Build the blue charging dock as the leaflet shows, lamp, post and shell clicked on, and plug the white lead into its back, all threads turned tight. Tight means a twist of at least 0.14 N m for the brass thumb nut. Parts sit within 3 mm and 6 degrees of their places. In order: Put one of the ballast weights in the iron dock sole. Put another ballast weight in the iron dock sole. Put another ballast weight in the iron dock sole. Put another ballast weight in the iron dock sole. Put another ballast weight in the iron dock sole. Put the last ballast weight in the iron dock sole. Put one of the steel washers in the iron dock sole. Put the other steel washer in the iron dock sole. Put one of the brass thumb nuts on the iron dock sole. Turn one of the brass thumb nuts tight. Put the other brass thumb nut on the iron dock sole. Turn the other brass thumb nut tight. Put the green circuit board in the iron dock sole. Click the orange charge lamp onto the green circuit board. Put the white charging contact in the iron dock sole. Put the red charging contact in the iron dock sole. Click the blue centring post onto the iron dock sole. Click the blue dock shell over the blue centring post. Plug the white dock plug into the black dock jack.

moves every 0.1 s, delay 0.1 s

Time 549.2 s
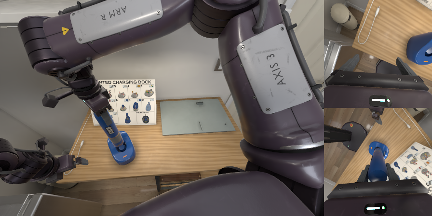C549 R446591316500600500426500567046e522503305 L402639287491597522592500540110e372541214

R501504499501502500500
R502507499
R502510499
R502513499
R502517499
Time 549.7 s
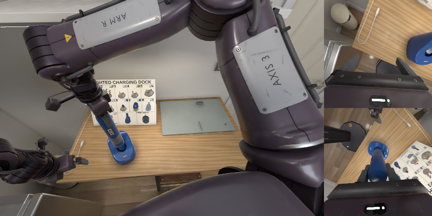C549 R446594316500600501427500568046e521505307 L402639287491597523592500540110e372541214

R502518499
R502517499
R502510499
R502504499
hold
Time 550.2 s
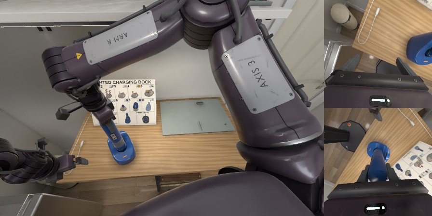C549 R446604316500600501427500568046e519509309 L402639287491597522592500540110e373541214

hold
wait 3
R501498499
hold
R501498498
hold
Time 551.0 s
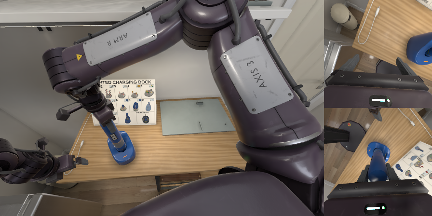C549 R446604316500600501427500568046e519509309 L402639287490597522592500540110e372541214

hold
R502498500500501501500
hold
R503499499
R503501499500500501500
